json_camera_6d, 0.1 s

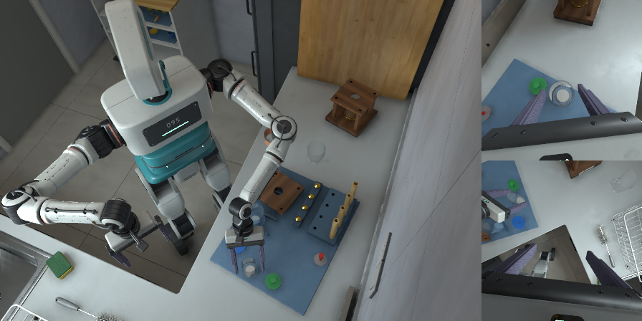R -284 270 1174, 10 54 84, -83 51 -23, 128. L 31 383 1375, 12 88 46, -99 12 4, 82. Base. Camera 2198, -10 -54 -84
{"right": {"position": [-0.284, 0.270, 1.174], "rotation": [0.546, 0.677, -0.494, -0.832, 0.505, -0.228], "gripper": 0.128}, "left": {"position": [0.031, 0.383, 1.375], "rotation": [0.019, 0.463, -0.886, -0.992, 0.117, 0.040], "gripper": 0.082}, "base": [0.000, 0.000, 0.000]}

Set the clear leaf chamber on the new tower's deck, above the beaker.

{"right": {"position": [-0.284, 0.270, 1.174], "rotation": [0.546, 0.677, -0.494, -0.832, 0.506, -0.227], "gripper": 0.128}, "left": {"position": [0.032, 0.386, 1.377], "rotation": [0.016, 0.459, -0.888, -0.993, 0.115, 0.042], "gripper": 0.082}, "base": [0.000, 0.000, 0.000]}
